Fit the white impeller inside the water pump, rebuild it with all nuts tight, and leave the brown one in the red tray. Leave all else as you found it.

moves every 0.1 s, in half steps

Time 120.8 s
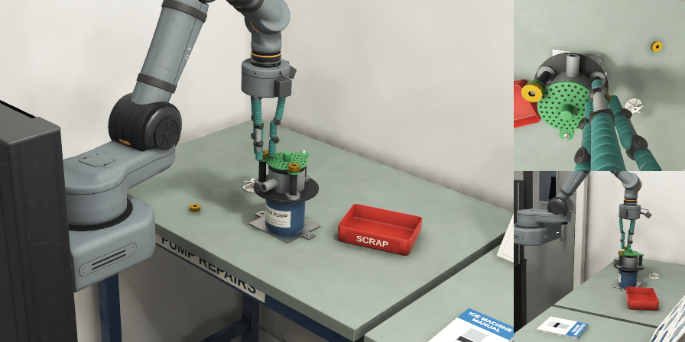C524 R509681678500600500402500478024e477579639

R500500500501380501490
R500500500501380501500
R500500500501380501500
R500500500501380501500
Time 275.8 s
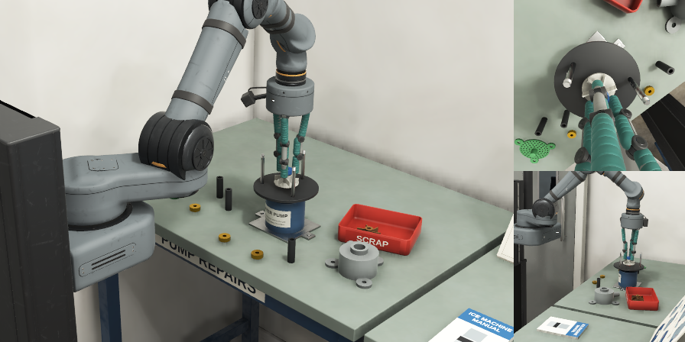C524 R522690675500600500561500421023e496589631

R501500501497618500500
R501500501499618499500e500500500
R501500501499620499500
R501500501500620500500
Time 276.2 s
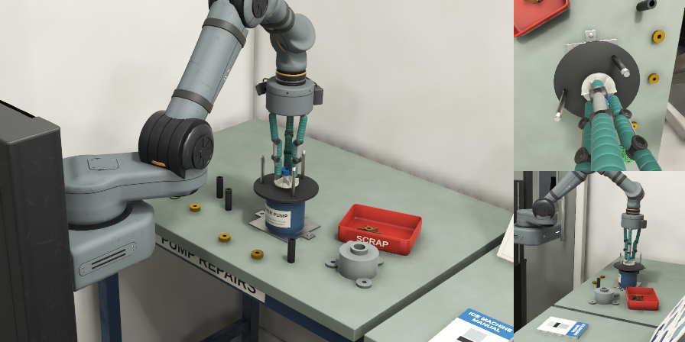C524 R522690676500600500476500403023e495589632

R501500501499620499500
R501500501499620499500
R503500500499620499500
R501500499497620500500
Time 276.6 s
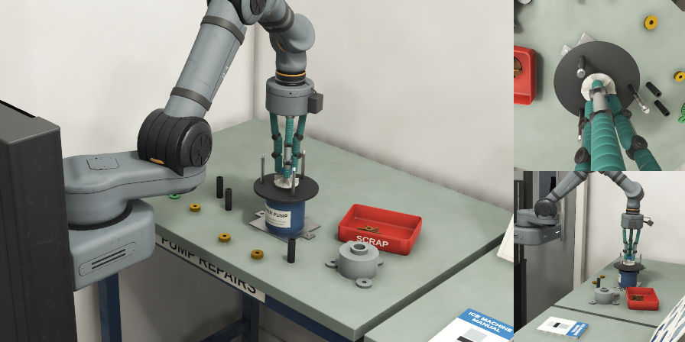C524 R522690676500600501409500459023e495587632

R501500499499620501500
R501500499497618500500
R501500499497612500500
R500500500499570501500e501504499
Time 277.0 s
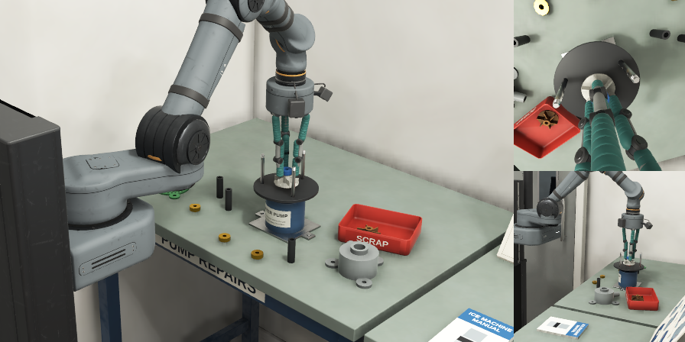C524 R522690676500600501408500539023e494586634

hold
R501500499499504501500
hold
hold
